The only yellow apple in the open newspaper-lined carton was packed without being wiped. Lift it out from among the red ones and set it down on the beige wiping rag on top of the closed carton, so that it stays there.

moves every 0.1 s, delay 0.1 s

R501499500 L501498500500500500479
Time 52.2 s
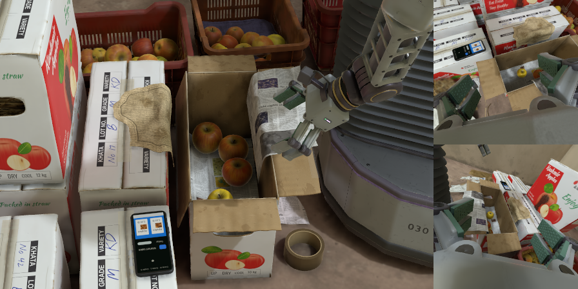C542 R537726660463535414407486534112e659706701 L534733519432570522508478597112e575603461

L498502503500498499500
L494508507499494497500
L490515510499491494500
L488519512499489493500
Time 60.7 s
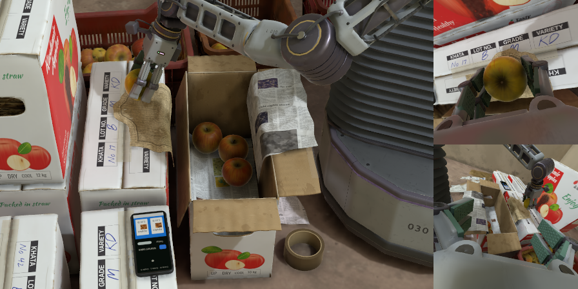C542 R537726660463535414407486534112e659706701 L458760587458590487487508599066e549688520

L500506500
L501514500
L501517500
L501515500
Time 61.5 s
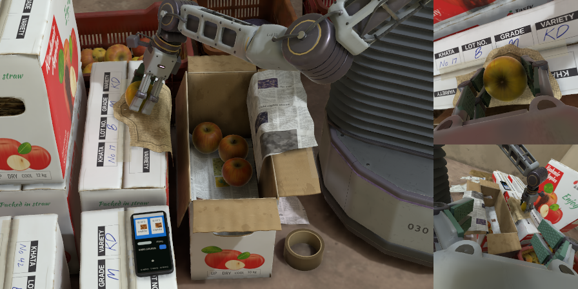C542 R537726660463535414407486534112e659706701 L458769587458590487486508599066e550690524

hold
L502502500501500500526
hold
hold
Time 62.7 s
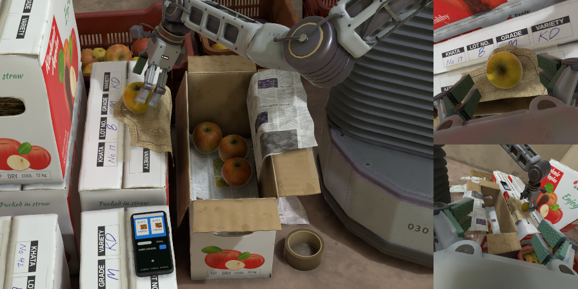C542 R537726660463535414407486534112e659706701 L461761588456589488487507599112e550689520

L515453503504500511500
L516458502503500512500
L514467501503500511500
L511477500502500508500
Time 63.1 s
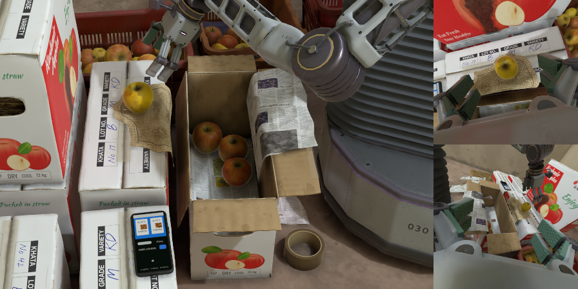C542 R537726660463535414407486534112e659706701 L467743589443582493486499599112e552687508

hold
L501496500
hold
hold
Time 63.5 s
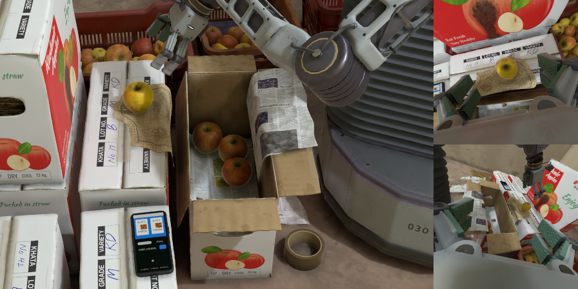C542 R537726660463535414407486534112e659706701 L469739589439579494486497599112e553687504

hold
hold
R501499500
hold
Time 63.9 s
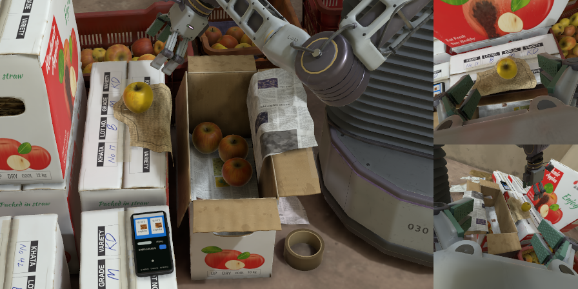C542 R537726660463535414407486534112e659706701 L469739589439579494486497599112e553687504

hold
hold
hold
hold
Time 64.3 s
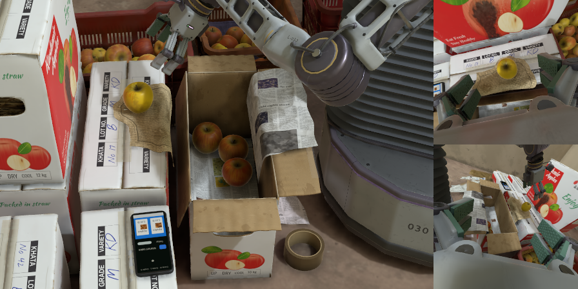C542 R537726660463535414407486534112e659706701 L469739589439579494486497599112e553687504

done
